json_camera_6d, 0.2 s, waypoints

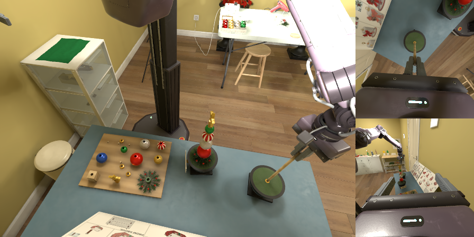R -532 -249 472, 86 44 -26, -50 60 -62, 110. L 356 107 515, -1 63 78, -32 -74 59, 8. Base. Camera 765, 1 -63 -78
{"right": {"position": [-0.532, -0.249, 0.472], "rotation": [0.117, -0.663, -0.740, -0.499, 0.604, -0.621], "gripper": 0.110}, "left": {"position": [0.356, 0.107, 0.515], "rotation": [-0.949, 0.239, -0.206, -0.316, -0.740, 0.594], "gripper": 0.008}, "base": [0.000, 0.000, 0.000]}

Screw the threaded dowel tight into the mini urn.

{"right": {"position": [-0.532, -0.249, 0.472], "rotation": [0.116, -0.664, -0.739, -0.499, 0.604, -0.621], "gripper": 0.110}, "left": {"position": [0.356, 0.107, 0.514], "rotation": [-0.949, 0.242, -0.202, -0.315, -0.736, 0.599], "gripper": 0.023}, "base": [0.000, 0.000, 0.000]}
